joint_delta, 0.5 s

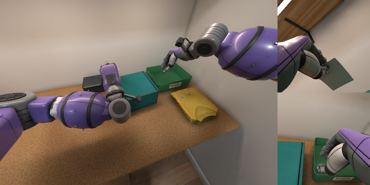R joints 117 52 -80 104 65 -58 65, 613 -134 203, 8 36 -93, 100 -3 7, 20, tips 15 29 124, 21 65 125, 4 65 125, -13 65 122. L joints 99 35 -95 123 -39 -113 89, 562 130 224, 85 35 -39, -36 -15 -92, 0, tips 16 -41 123, 21 -52 125, 4 -52 125, -12 -50 121. Torso joints 364. Base. Head 0 46. Camera 186 0 464, 70 0 -72, 0 -100 0

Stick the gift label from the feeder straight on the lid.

R528395489367614495246480t502520495i500488497m501493498r500497500 L460438542460466499454500t501491497i500506497m499502499r499500500 B500500500 E500501
